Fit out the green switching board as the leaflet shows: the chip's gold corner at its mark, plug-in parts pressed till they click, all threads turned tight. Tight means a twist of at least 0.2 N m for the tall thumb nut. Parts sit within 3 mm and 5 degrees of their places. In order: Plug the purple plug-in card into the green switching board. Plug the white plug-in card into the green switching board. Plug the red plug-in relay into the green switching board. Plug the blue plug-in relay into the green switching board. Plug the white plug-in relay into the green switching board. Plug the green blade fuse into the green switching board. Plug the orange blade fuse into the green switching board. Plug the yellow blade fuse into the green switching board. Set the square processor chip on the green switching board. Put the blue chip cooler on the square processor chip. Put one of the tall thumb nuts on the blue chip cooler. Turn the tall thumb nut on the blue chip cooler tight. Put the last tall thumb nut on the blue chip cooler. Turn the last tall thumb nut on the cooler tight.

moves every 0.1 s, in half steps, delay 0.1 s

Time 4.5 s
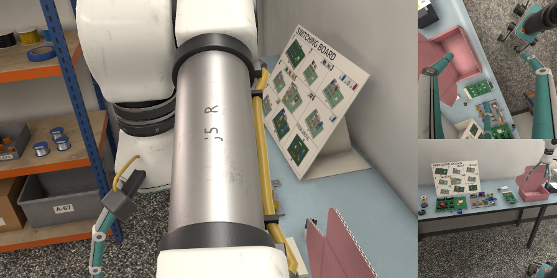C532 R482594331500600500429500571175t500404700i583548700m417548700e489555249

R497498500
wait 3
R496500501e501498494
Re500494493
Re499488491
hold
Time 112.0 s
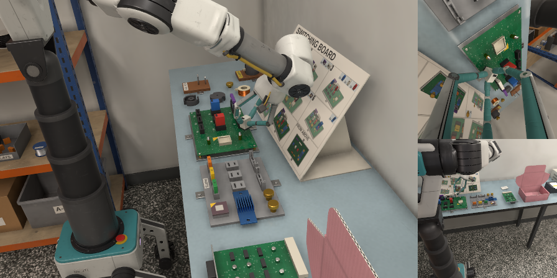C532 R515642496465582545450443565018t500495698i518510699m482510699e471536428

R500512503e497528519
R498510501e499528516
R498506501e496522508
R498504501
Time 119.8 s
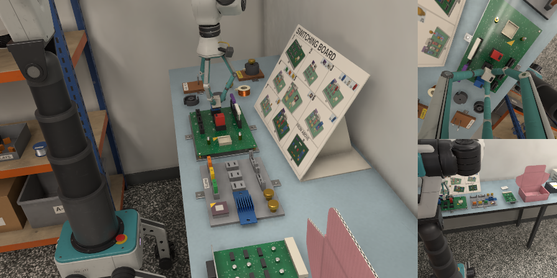C532 R493635520500600500401500486020t500484698i515509699m486508699e478512449

R498520501e499534491
R498514501e498534487
hold
hold
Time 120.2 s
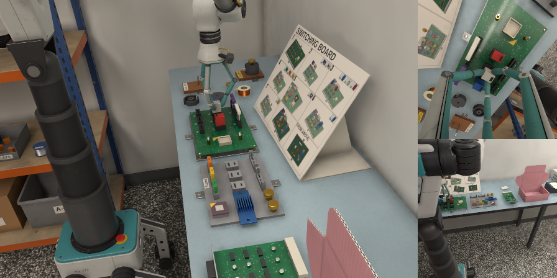C532 R493639520500600500401500486020t500484698i515509699m486508699e478515449

hold
R497498502
hold
hold
R498500501500500503500
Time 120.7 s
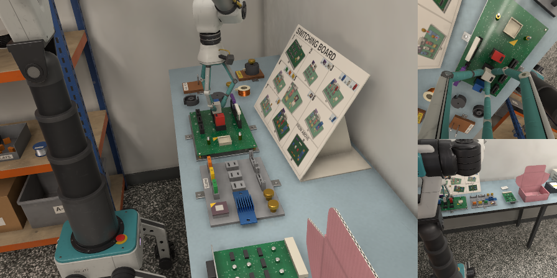C532 R493639520500600500401500486020t500484698i515509699m486508699e478517448

R501502502501500504500
R501506502
R501508502500500503500
R500508503
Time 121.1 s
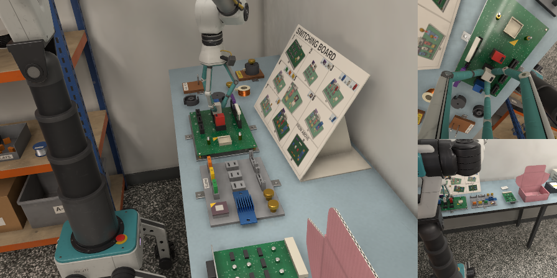C532 R493640520498600500401498486020t500484698i515509699m486508699e478518448

R498508504t500512497i478490492
R497506502
R497506502
hold
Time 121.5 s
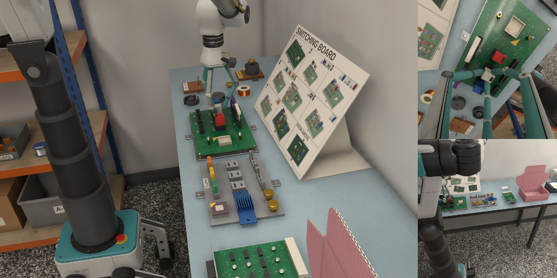C532 R493641521497600500401497486021t500484698i515509699m486508699e478519449

R497504500
hold
hold
R496508501t500522492i467484485m533484484
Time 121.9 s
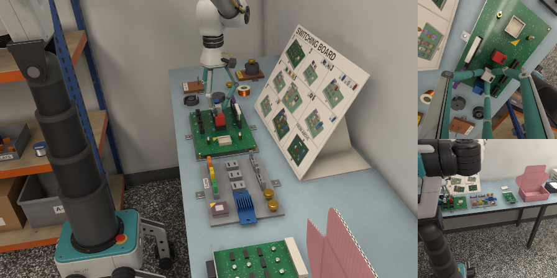C532 R493642520498600500401498486020t500484698i515509699m486508699e478519449

R496512501t500532486i455477475m545477474
R496518501t500532486i454476474m545476473
R497520500
R496524501i453476474m545476474
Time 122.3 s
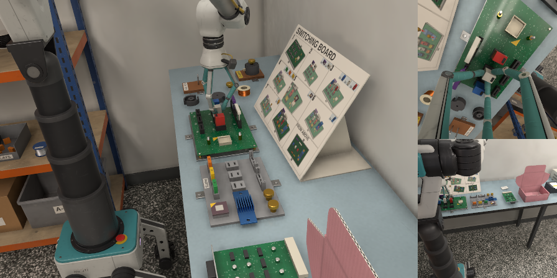C532 R493643520498600500401498486018t500486697i515509698m487508698e478520449

R497526500t500529488i453476473
hold
R494518499t500532486i456474475m543475475
hold
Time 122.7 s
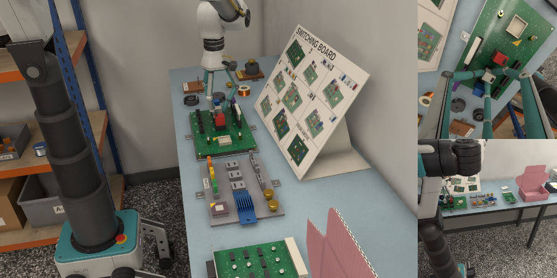C532 R494644520498600500401498486018t500486697i514509698m487508698e478521449

hold
R492516499
hold
R493512500t500525490i463480481m536480481
R496504501t500521492i467483485m532483485
R497498500t500518494i471485488m528485488
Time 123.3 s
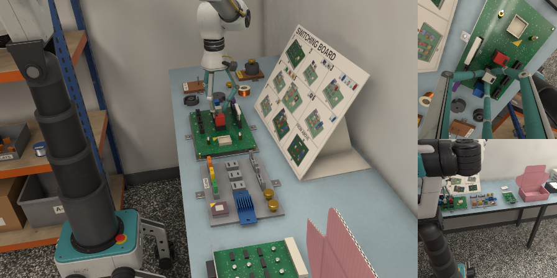C532 R494644521498600500401498486017t500487696i515507698m487507698e478521449

R498494501t500516495i474486489m526486489
R498494501t500515495i475487490m524487490
Rt500514496i477488491m523488491
Rt500513496i478488491m522488491
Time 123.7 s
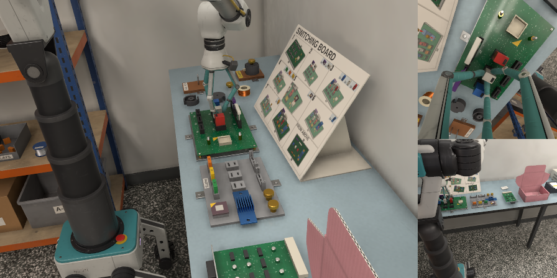C532 R494644520497600500401497486018t500486697i515507698m486507698e478521449

Rm521489491
Rt500512496i479489492
Rm521489492
Rt500509497i485492494m515492494
Rt500503499i495497498m505497498
R498498501t500499500i501500500m499500500
Rt500499500i501500500m499500500
R498496501t500498500i501501500m499501500
R498484501t500498500i501501500m499501500
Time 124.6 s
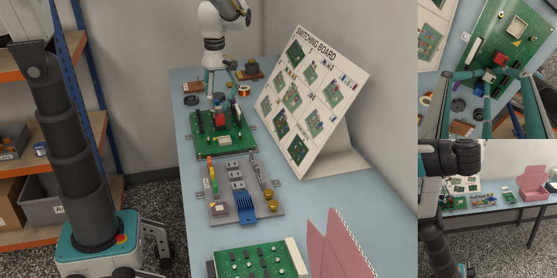C532 R494643520497600500401497486022t500484697i517508699m484508699e478521449

R498468501t500494501i504503500m494504500
R497452500t500492501i505504500m494504500
R495446493t500493502i505503501
R494452470t500495501m498502500
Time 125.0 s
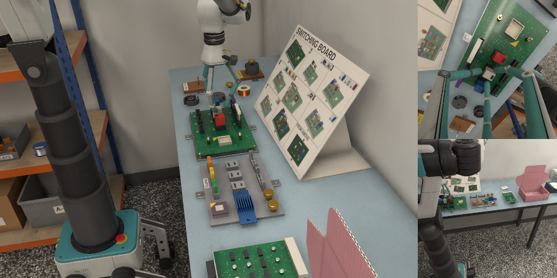C532 R494638520498600500401498486036t500477698i522512699m478512699e478518448

R494464443t500500501i498499501m502500501
R492478408t500502500i496499499m503499500
R491488382t500508498i490495497m509495497
R489494366t500500501i499500500m501499500
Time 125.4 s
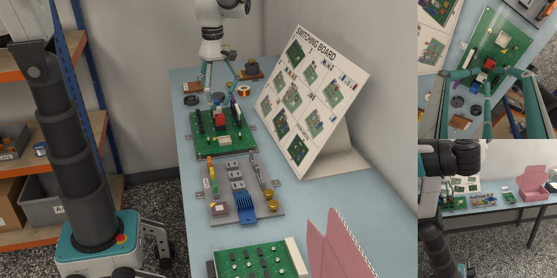C532 R493633510498600500401498486034t500476699i520512699m480512699e477513439

R489496359499500498500t500504499i494496499m506496499e452502368
R489498359t500498501i503502502m497501502
R489498359
R489498359499500498500t500498501i504502501
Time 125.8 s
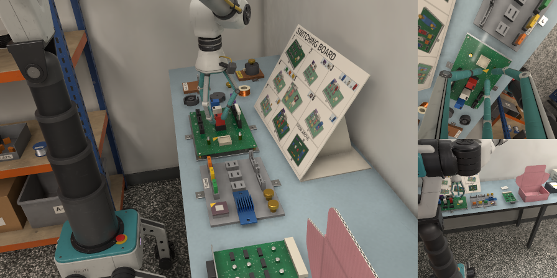C532 R492633487498600500401498486028t500479699i517510699m483510699e469512418

R489498359m499501500
R488498357
R488498357
R488498357
